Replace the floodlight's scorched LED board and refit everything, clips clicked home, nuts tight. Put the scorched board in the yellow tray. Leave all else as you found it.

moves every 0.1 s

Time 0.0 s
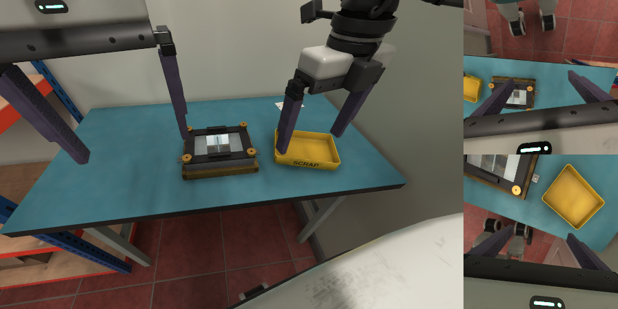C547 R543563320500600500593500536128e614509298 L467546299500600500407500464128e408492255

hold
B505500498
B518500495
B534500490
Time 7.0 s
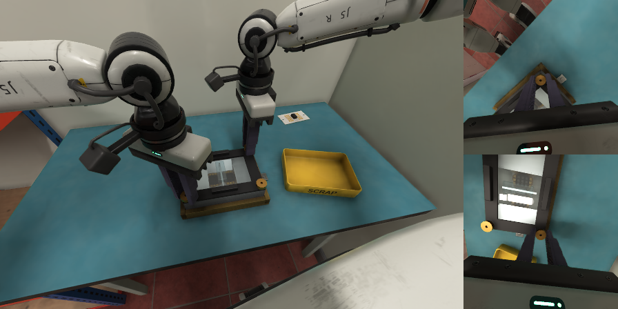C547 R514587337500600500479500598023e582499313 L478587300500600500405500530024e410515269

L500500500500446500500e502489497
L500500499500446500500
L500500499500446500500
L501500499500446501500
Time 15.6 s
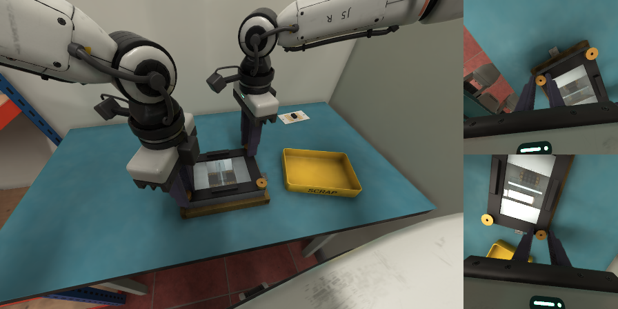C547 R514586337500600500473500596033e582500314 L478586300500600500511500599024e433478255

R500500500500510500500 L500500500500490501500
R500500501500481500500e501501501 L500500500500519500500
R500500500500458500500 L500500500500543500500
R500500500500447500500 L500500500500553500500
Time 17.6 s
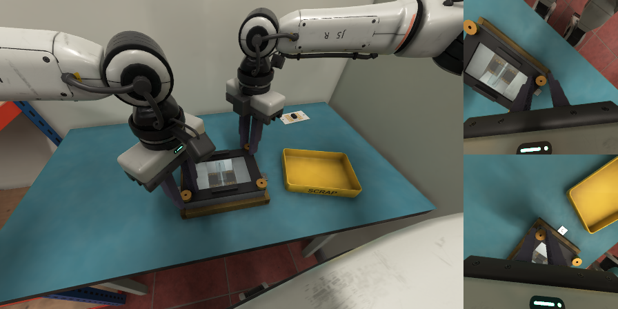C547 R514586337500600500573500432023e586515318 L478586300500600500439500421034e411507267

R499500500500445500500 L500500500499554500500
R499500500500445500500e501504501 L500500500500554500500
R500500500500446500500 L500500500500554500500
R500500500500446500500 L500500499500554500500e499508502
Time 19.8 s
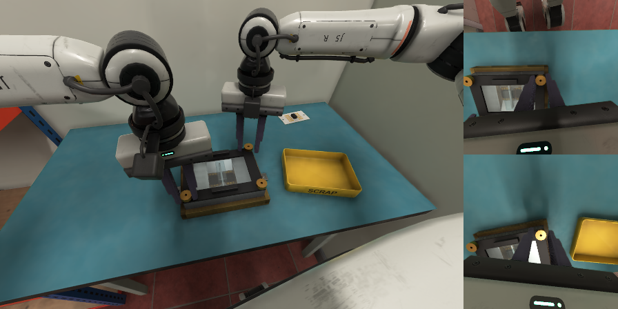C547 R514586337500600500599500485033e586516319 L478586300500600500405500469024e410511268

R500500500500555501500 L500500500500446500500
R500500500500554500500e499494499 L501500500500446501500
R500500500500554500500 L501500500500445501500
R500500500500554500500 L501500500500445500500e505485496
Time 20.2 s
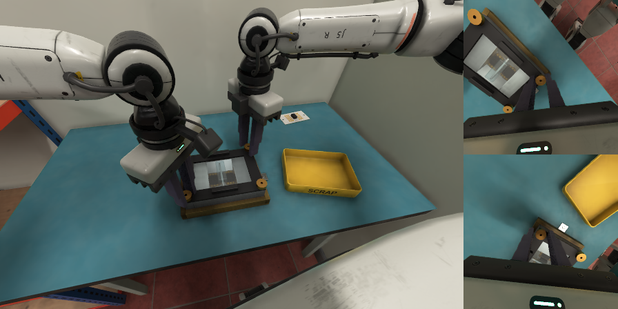C547 R514586337500600501547500412033e586514318 L478586300499600500468500405024e412506267

R500500500500554501500 L501500500500446500500
R500500500500554501500e499492497 L501500500500446500500
R501500500499555500500 L501500500501446500500
R500499500500555500500 L501500500501446500500e507484494
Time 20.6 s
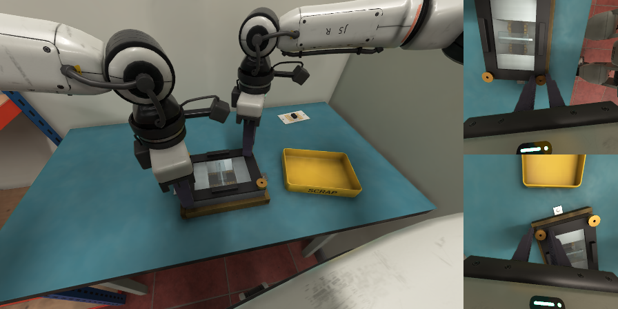C547 R514586337500600500467500406033e586511317 L478586300500600499548500412024e414500265

R500500500500554500500 L501500501501446500500
R500500500500554500500 L501500501500445500500
R500500501500554500500e498491497 L501500501500445500500e511483493
R500500500500554500500 L501500501501446500500
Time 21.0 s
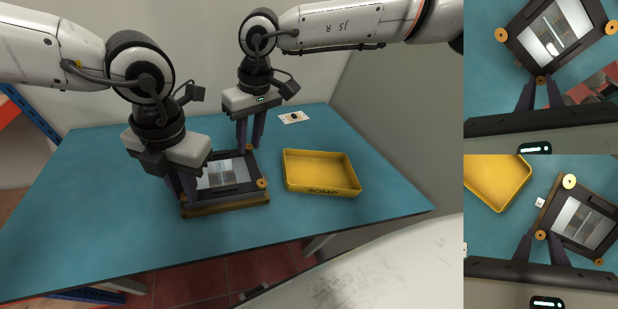C547 R514586337500600500408500461033e585508316 L478586300500600499597500477023e418493262

R500500500500554500500 L501500501501446501500
R500500500500554500500 L500500501500446501500
R501500500500555500500e497489496 L500500501500446501500
R500500500500555500500 L500500500500446501500
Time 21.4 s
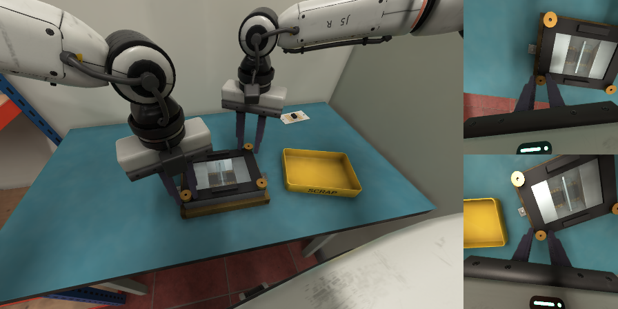C547 R514586337500600500409500541033e584504315 L478586300500600499583500555023e424486259

R500500500500554500500 L500500500500446501500
R500501501500554500500 L500500500500445501500e523482490
R500500500500551500480 L500500500500449501510
R500500500500533500500 L500500500500467501500
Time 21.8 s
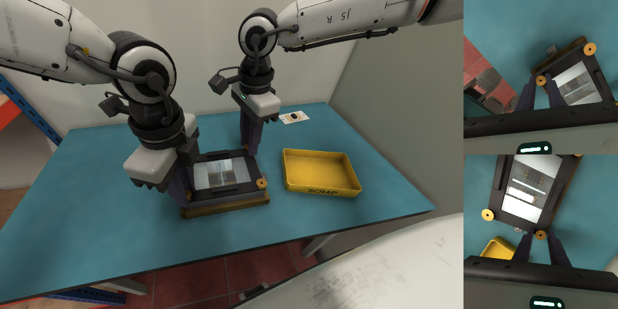C547 R514586337500600500458500591033e583500314 L478586300500600500526500597023e433479255

R500500500500510500500 L500500500500490501500
R500500500500481500500 L500500500500519500500
R500500500500457500500 L500500500500543500500
R500500500500447500500e503507503 L500500500500553500500
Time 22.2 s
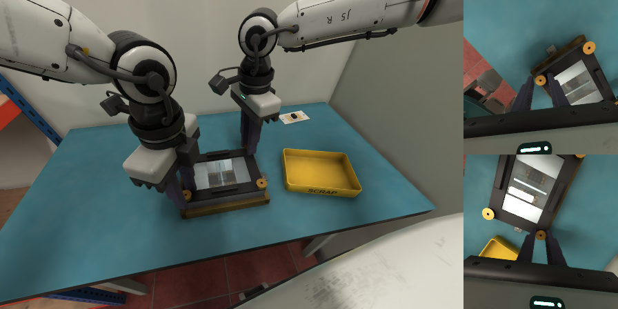C547 R514586337500600500456500590023e583502314 L478586300500600500528500596033e430480256

R500500500500446500500 L500500500500554500500
R500500500500446500500 L499500500500554500500
R500500500500446500500 L500500500500554500500
R500500500500445500500 L500500500500554500500
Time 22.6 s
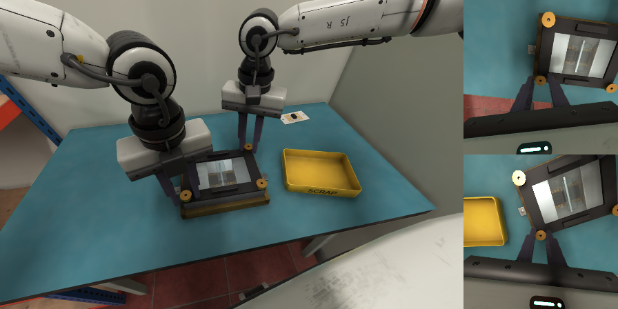C547 R514586337500600500404500529023e585506316 L478586300500600500590500544033e422488260

R500500500500445500500e501506502 L500500500500554500500
R500500500500446500500 L500500500500554500500e490515506
R500500500500446500500 L500500500500554500500
R500500500500446500500 L500500500500554500500
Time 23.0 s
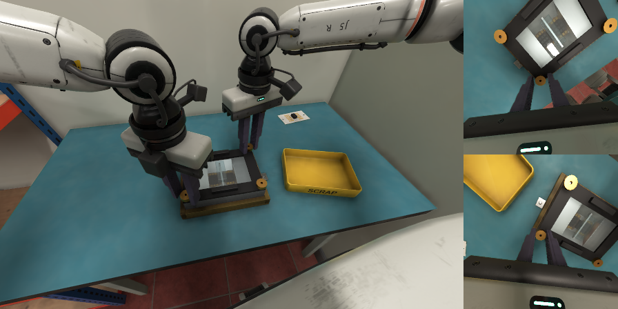C547 R514586337500600500419500441023e585509317 L478586300500600500589500455033e417495263

R499500500500446500500 L500501500499554500500e492515506
R499500500500445500500 L500501500499554500500
R499500500500445500500e501504501 L500500500500554499500
R499500500500446500500 L499500500500555499500
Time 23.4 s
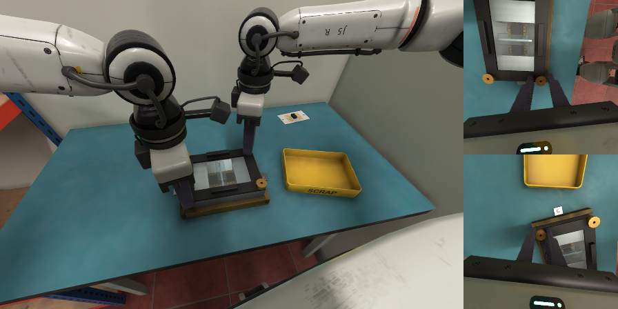C547 R514586337500600500489500401023e586512318 L478586300500600500527500404033e413502265

R499500500500446500500 L499500500500555500500e496511504
R499500500500445500500 L500500500500554500500
R499500500500445500500 L500500500500554500500
R499500500500446500500 L500500500500554500500
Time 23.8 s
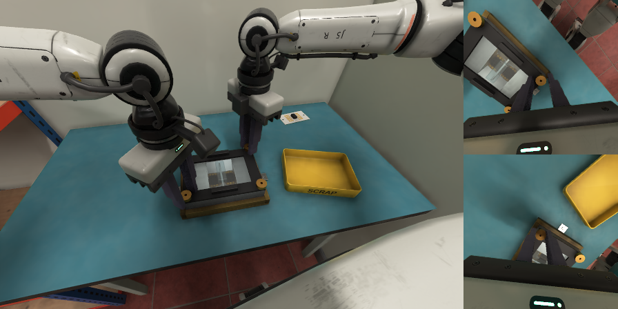C547 R514586337500600500566500425023e586515319 L478586300500600500447500415033e411508267

R499500500500446500500e501502500 L500500500500554500500
R499500500500446500500 L500501500500554500500e499509503
R499500500500445500500 L500500500499554500500
R499500500500445500500 L500500500500554500500
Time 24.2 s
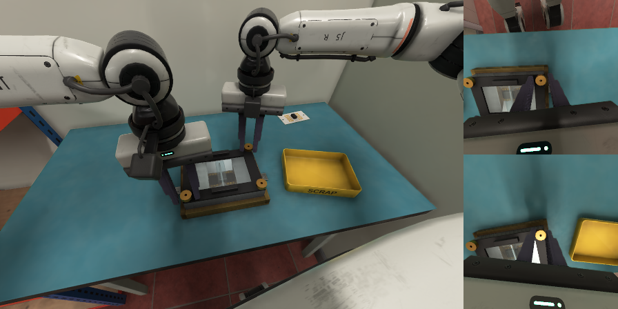C547 R514586337500600500600500497023e586517319 L478586300500600500402500481033e410513268

R499500500500446500500 L500501500500555500500
R500500500500446500500 L500500500500555500500e500507502
R500500500500449500510 L500500500500551500481
R500500500500466500500 L500500500500533500500
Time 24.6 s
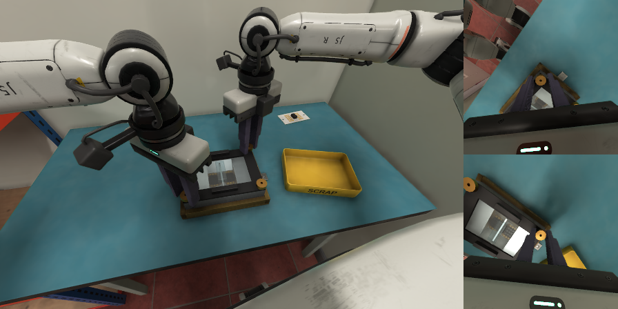C547 R514586337500600500577500564023e587520320 L478586300500600500414500550033e409517269

R500500500500486500500 L500500500500514500500
R500500500500496500500
hold
hold
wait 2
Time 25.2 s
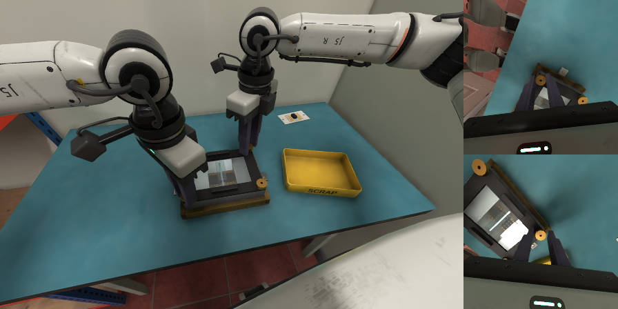C547 R514586337500600500561500579033e587520320 L478586300500600500426500568023e409517269

R500500500500523500500e499494499 L500500500500477500500
R500500500500546500500 L500500500500454501500
R500500499500554500500 L500500500500447501500
R500500500500554500500 L500500500500446500500e502489497
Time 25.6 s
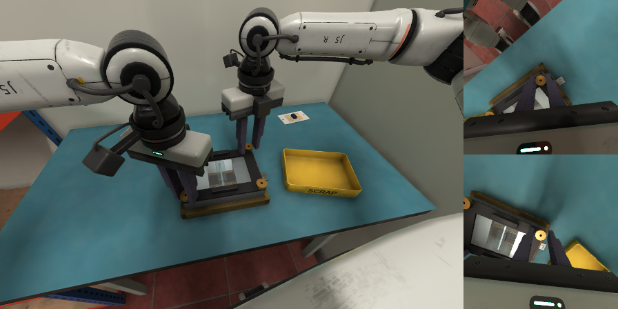C547 R514586337500600500589500545033e587518319 L478586300500600500404500530023e410515269

R500500500500554500500e500493498 L500500500500446500500
R500500500500554501500 L500500500500446501500
R500499500500554501500 L501500500500445501500
R500500500500555500500e499494499 L501500500500445500500
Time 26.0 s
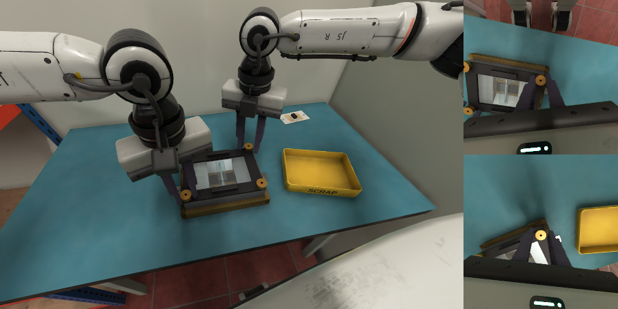C547 R514586337500600500594500465033e587516319 L478586300500600499413500450023e411510268

R500500500500555500500 L501500500501446500500
R500500500500554500500 L501500500500446500500e505486496
R500500500500554501500e499494498 L501500500500446500500
R500500500500554501500 L501500500500446500500
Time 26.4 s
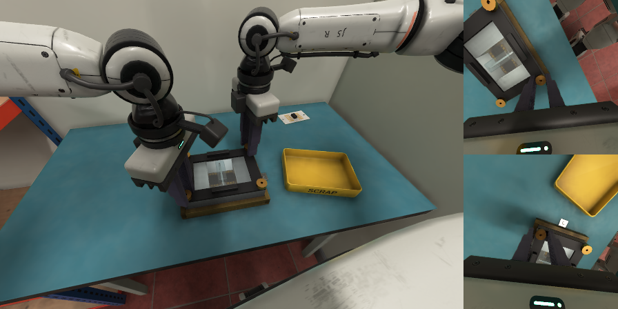C547 R514586337500600500538500407033e586513318 L478586300500600500478500402023e412504266

R500500500500554500500 L501500500500446500500
R501500500500555500500e498492498 L501500500500445500500
R500500500500555500500 L501500500500445500500
R500500500500554501500 L501500501500446501500e510483495
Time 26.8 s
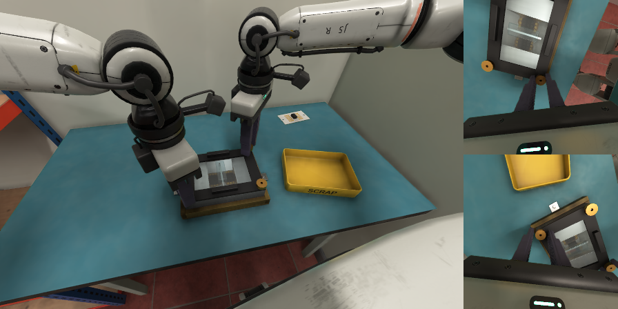C547 R514586337500600500448500415033e586510317 L478586300500600500566500424023e414499264

R500500501500554501500 L501500501500446501500
R501500500500554500500e498491497 L501500501501446500500
R500500500500554500500 L501500501501446500500
R500500500500554500500 L501500501501446501500
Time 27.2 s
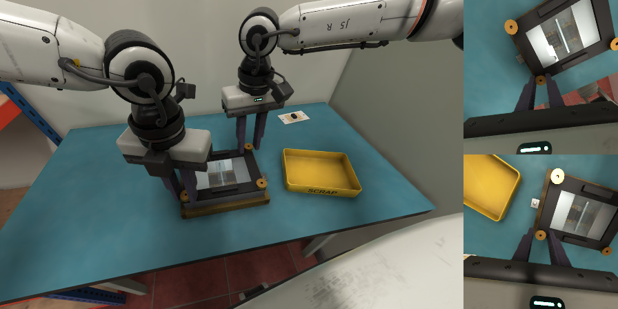C547 R514586337500600500405500470033e585507316 L478586300500600499599500486023e419492262

R500500501500554500500e497491497 L501500501500445501500e515482492
R500500501500555500500 L500500501500445500500
R500500500500555500500 L500500501501446501500
R500500500500554500500e497490496 L500500501500446501500
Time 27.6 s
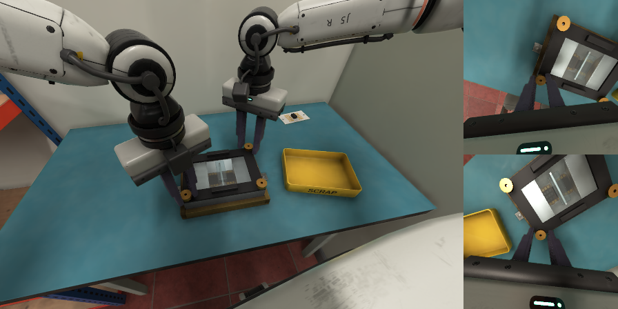C547 R514586337500600500419500559033e584504315 L478586300500600500570500571023e425484258

R500500500500554500500 L500500500500446500500
R500500500500551500481 L500500500500449501510
R500500500500533500500 L500500500500467501500
R500500500500510500500 L500500500500490500500
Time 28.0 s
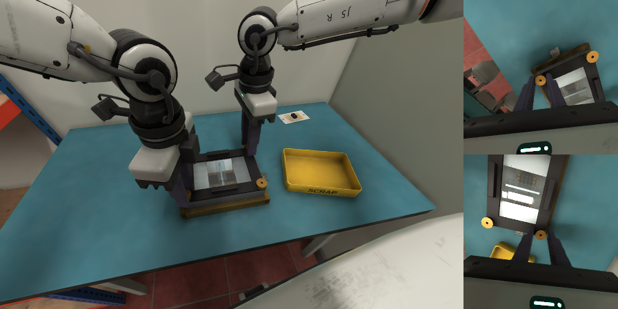C547 R514586337500600500475500597027e582500314 L478586300500600500508500600033e432479255

R500500500500481500500 L499500500500519500500
R500500500500458500500e503506503 L500500500500543500500
R500500500500447500500 L500500500500553500500
R500500500500445500500 L500500500500554500500
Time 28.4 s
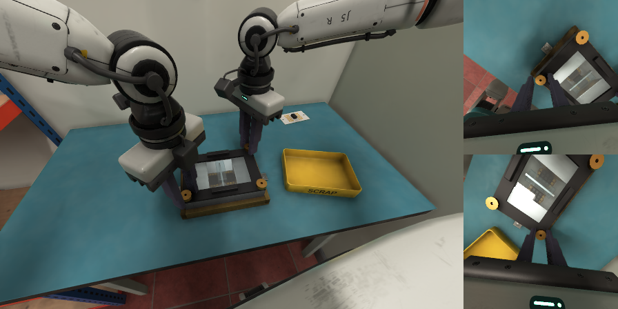C547 R514586337500600500431500573023e583503315 L478586300500600500556500583033e427483258

R500500500500446500500 L500500500500554500500
R500500500500446500500e502507502 L500500500500554500500e487515507
R500500500500445500500 L500500500500554500500
R500500500500445500500 L500500500500554500500
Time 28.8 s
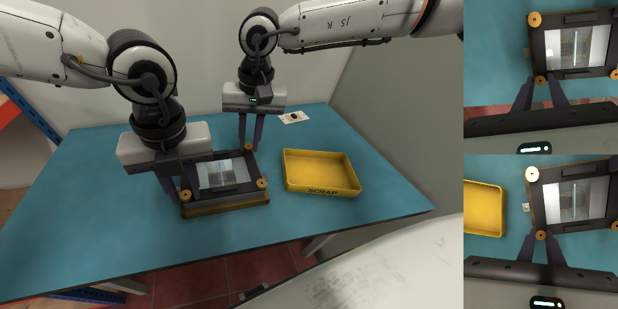C547 R514586337500600500400500498023e585506316 L478586300499600500599501515033e420490261

R500500500500446500500 L500500500500554499500
R500500500500446500500e501506502 L500500500500554499500e490515506
R500500500500446500500 L500501500500554500500
R500500500500446500500 L500500500500554500500
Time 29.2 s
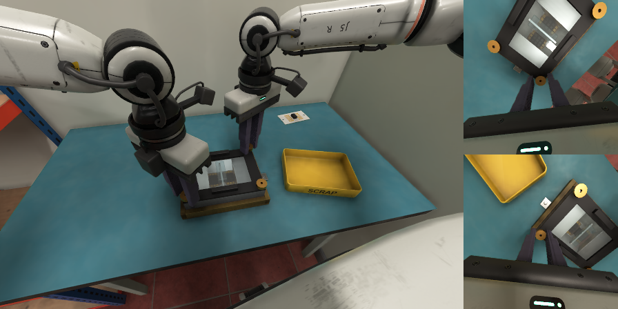C547 R514586337500600500433500426023e586510317 L478586300500600500578500437033e415497264

R500500500500445500500 L500500500500554500500
R500500500500445500500e500505502 L500500500500554500500e495513504
R500500500500446500500 L500500500499554500500
R500500500500446500500 L500500500499554500500
